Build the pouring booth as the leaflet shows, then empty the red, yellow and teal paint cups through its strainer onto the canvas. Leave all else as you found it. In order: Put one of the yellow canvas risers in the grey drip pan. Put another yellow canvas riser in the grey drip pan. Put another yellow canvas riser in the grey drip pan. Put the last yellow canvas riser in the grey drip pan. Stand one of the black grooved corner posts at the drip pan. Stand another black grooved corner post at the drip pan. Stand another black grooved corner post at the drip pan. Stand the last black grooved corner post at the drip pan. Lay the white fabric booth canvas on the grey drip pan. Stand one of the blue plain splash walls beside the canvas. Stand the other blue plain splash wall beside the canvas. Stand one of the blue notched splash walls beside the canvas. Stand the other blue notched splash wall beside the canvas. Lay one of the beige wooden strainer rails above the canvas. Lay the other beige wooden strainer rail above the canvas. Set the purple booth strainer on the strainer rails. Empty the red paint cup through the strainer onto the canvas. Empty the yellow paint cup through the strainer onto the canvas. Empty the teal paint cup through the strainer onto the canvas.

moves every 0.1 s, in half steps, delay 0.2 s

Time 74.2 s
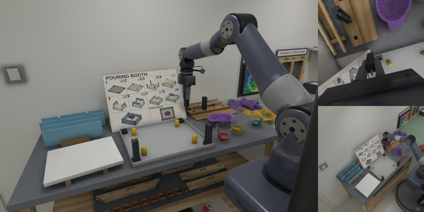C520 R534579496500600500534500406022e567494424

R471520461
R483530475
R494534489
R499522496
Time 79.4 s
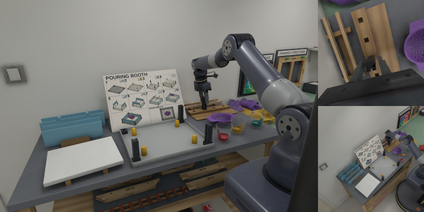C520 R566594521520598507534500406042e574510439

R500498500500500500460
R500498500500500500460
R502498498500500500460
hold
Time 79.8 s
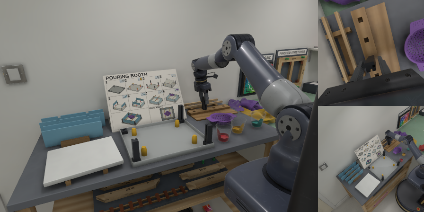C520 R566594521520598507534500406037e574510439

hold
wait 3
R500472498
R497442496500498500500
R486418491500494500500
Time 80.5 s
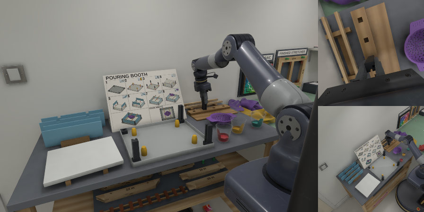C520 R566594521520598507534500406022e574510439

R470412482500488500500
R446426468500478500500
R426452458500470500500
R413478453500464500500
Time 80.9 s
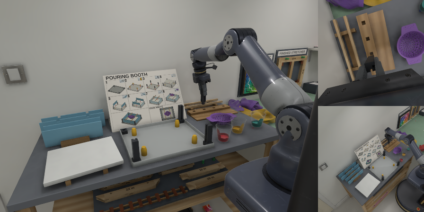C520 R562579519519598508539500408022e573504434

R410498451500464500500
R410508449500464500500
R410510449498464500500
R410510449498462500500
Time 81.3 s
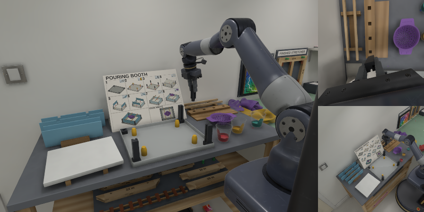C520 R544573510517598513560500420022e567497426

R410510449500462502500
R410510449500464502500
R414508452500466500500
R428508460500470500500
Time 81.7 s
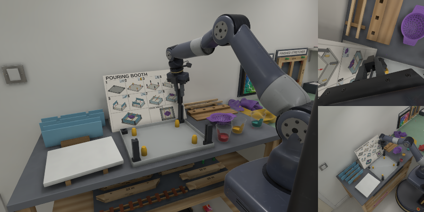C520 R524576499513598516580499441022e559494420

R440506466500476502500
R433506461500472502500
R419508456500466500500
R412510451500464500500
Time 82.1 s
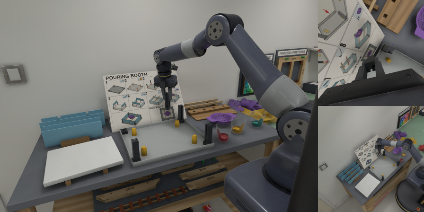C520 R507578490509598519592499460022e552495415

R412510449498464500500
R410508449498464502500
R410510449500464502500
R412508449500464500500
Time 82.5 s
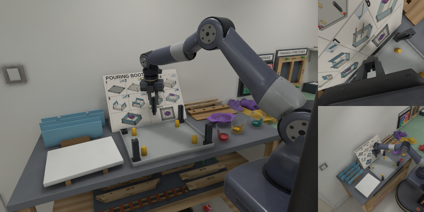C520 R488580480504598520599499486022e544498411

R412508449500464500500
R410508449500462502500
R416510450500464502500
R435516463500474502500
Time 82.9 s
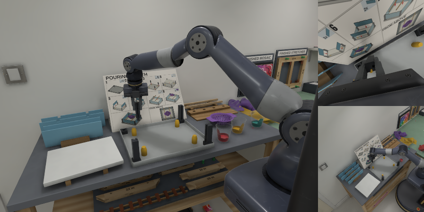C520 R468583470498598520599499513022e534504407

R461520478500484500500
R483512489
hold
R504496499500500502500
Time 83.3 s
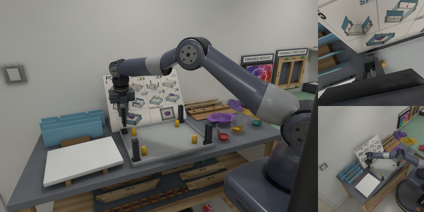C520 R453586462494598520594499533022e527512405

hold
hold
hold
hold
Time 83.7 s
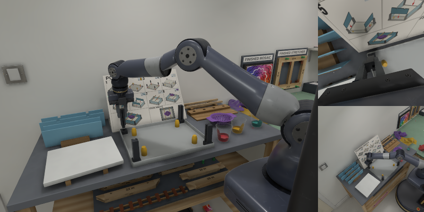C520 R453587461493598520594500534022e527512405

hold
R502508500
R502518500
R504522497
R504520497
R502518500
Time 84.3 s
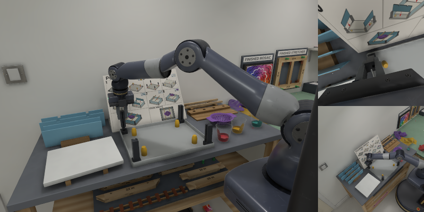C520 R453590461493598520594500534022e526513405

R502518500
hold
hold
R502500500
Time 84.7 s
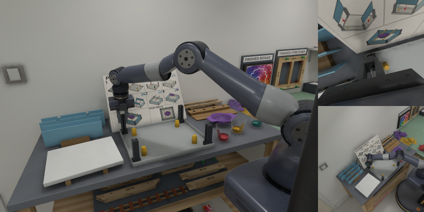C520 R453594461493598520594500534022e526514405

hold
R502500498500500500516
hold
hold
hold
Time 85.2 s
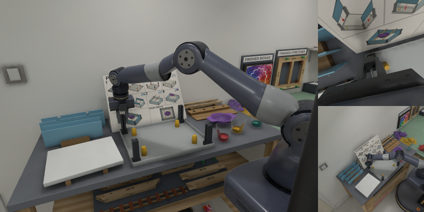C520 R453594461494598519594499534030e526514405

R502492500
R500470502
R498444502
R493418495500498502500
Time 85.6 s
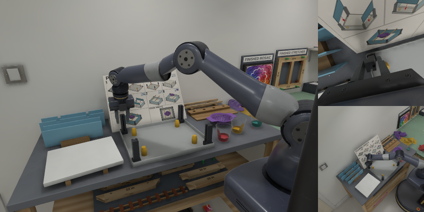C520 R453593461494598519594499534038e526514405

R483406485499498506500
R454428465497494517500
R425460444495490526500
R412480431494488530500
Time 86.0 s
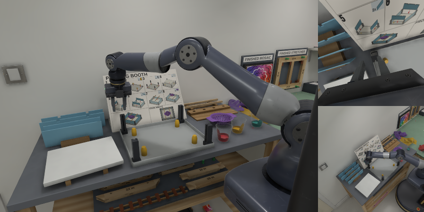C520 R449576459489598519594503535038e527511404

R411490427492488532500
R413494424493490534500
R414496420493492534539
R417494417490494533500
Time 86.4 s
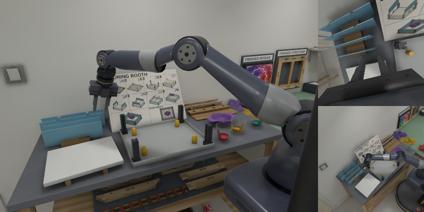C520 R430573445467593513587525542038e524510399

R421494414489496533500
R425492414489498535500
R427490413489498535500
R431488412487502535500
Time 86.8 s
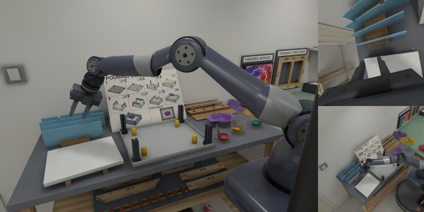C520 R411572427445583505576548543040e522510393

R435488412485504536500
R443486414485508536500
R451486420485510534500
R455486423482512532500
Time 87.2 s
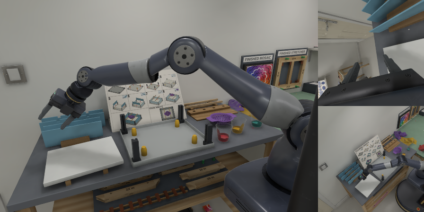C520 R396570408425566499562570536076e519510385

R463488430484514530500
R472488436484518530500
R480490443483522528500
R489494449485524526500
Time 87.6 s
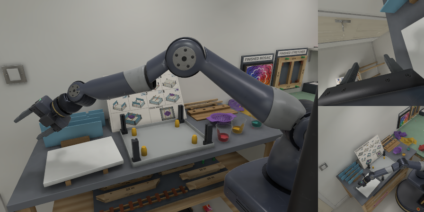C520 R386568392412547501546586520077e517511377

R497498456485524524500
R507502464486528521500
R514508470488530519500
R526514476489532517500
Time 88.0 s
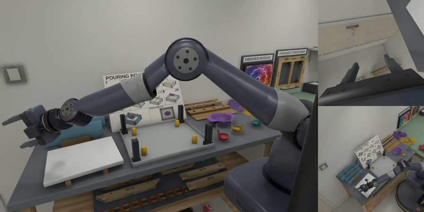C520 R384567382406531513531595502077e515511369

R535518480489534515500
R544520485492536510500
R551524489493536508500
R560526492495536507500
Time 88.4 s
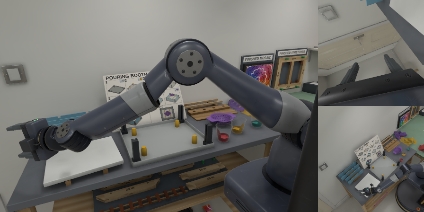C520 R390571377408522534519598488077e515512360

R568528492497538505500
R576528494500538502500
R583530495502538502500
R589528494504538499500
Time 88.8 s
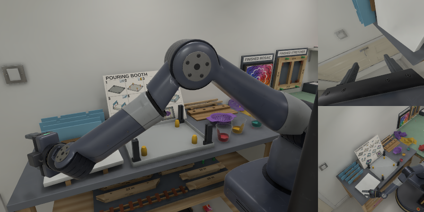C520 R403577374420519557510598481077e516512351

R593526493505538497500
R599524494507538496500
R600528491509536496500
R586542492509530494500
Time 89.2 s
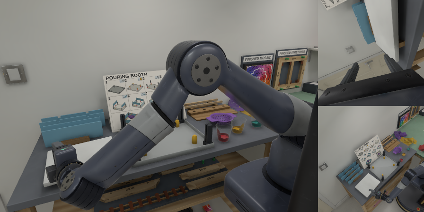C520 R423583373440518578506598483077e517513343

R567556498507524494500
R532552516504514497500
R500534529502506500500
R491514524
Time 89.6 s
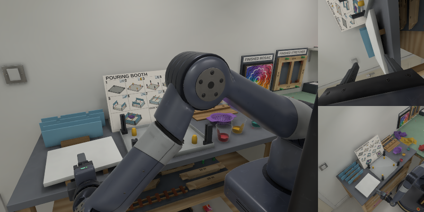C520 R439593372457514589507599488077e516517336

hold
hold
hold
hold
hold
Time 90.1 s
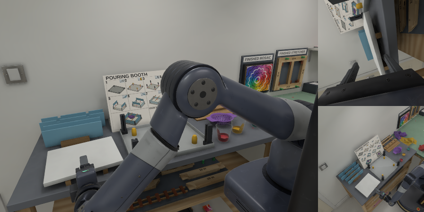C520 R438596375458514590507599488077e514522337

R500498502
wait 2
R502500502
hold
R501500504
R496500519
R489502535
R484504542
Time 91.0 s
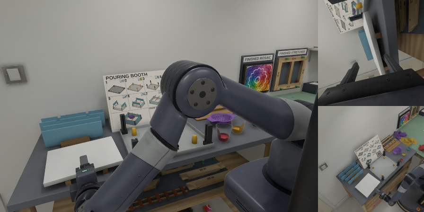C520 R438596376458514590507599488077e514522338

R484504542
R485504538
R486502531
R492500518
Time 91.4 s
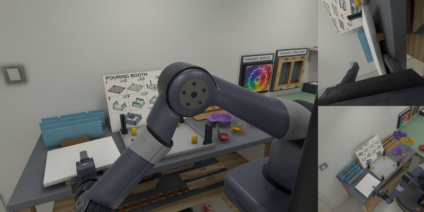C520 R434597385458514590507599488077e512523343

hold
hold
R502500500500500500460
R502500502500500500460
R502498502500500500460
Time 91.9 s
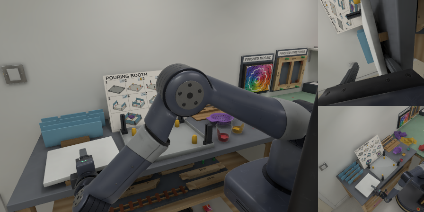C520 R432598388458514590507599488077e511524345

R502498502500500500460
R502498500500500502460
R502498500500500502460
R502498500500500500460
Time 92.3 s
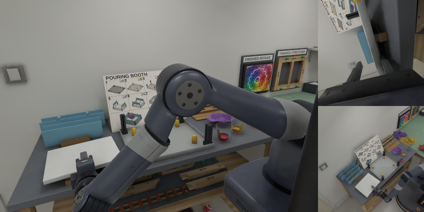C520 R433598389458514590507599488049e511524345

hold
hold
hold
hold
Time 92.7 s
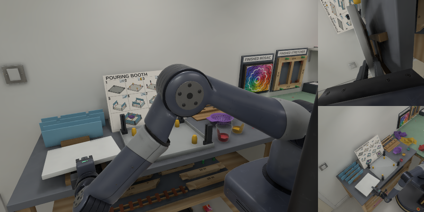C520 R433598388458514590507599488016e511524345

hold
R502472502
R507444503
R520422510
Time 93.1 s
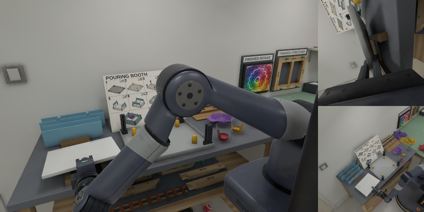C520 R433597388458514590507599488012e511524345

R541416520
R564430532500502502500
R582454540500504502500
R589478547502506500500
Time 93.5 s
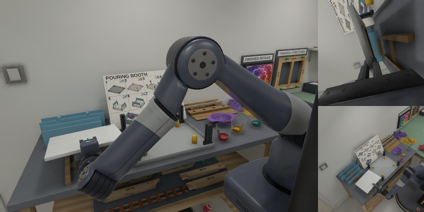C520 R439581391458514590507599487012e517511347

R596490549
R596496549502504500500
R596496549500506500500
R596496549
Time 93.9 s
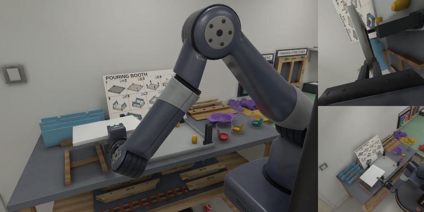C520 R458577401460514591507599488012e525497352

R596496549500504502500
R596496547502506502500
R598496547
R596496547500504500500
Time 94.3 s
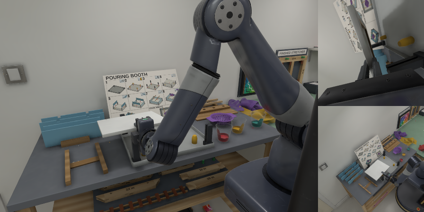C520 R479576412463514592506599487012e532490358

R594500548500504500500
R585524544500504500500
R571546536502504500500
R543554522
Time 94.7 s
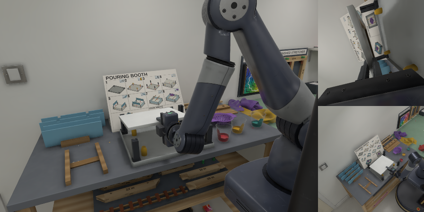C520 R499577422465514592506599487012e537485365

R518550507
R506530501
hold
hold
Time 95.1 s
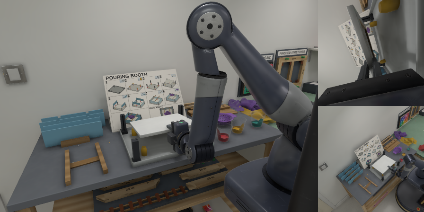C520 R507588425466514593506599487012e528494370

hold
R501504504
R500512508500502502500
R500516508
